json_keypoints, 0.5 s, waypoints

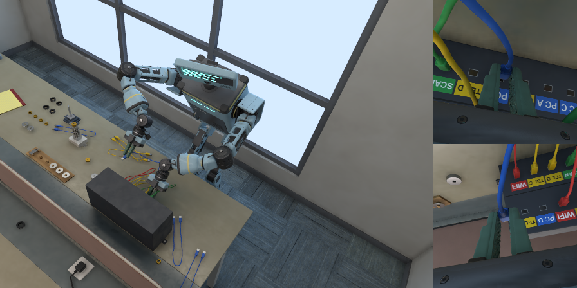R 618 -179 179, 72 0 -70, 0 100 0, 13. L 696 54 56, 69 0 -72, -1 100 -1, 13. Base. Camera 1412 750 1568, -62 -31 -72, -56 82 12
{"right": {"points": [531.7, -178.4, 262.4, 617.9, -194.9, 178.9, 617.9, -162.2, 178.8]}, "left": {"points": [613.0, 53.8, 142.4, 696.0, 70.5, 55.7, 696.3, 37.8, 56.0]}, "base": [0.0, 0.0, 0.000]}

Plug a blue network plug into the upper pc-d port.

{"right": {"points": [531.7, -178.4, 262.5, 617.9, -188.5, 178.9, 617.9, -168.5, 178.9]}, "left": {"points": [633.9, 54.6, 141.7, 717.4, 64.9, 55.5, 717.6, 44.9, 55.6]}, "base": [0.0, -0.1, 0.000]}
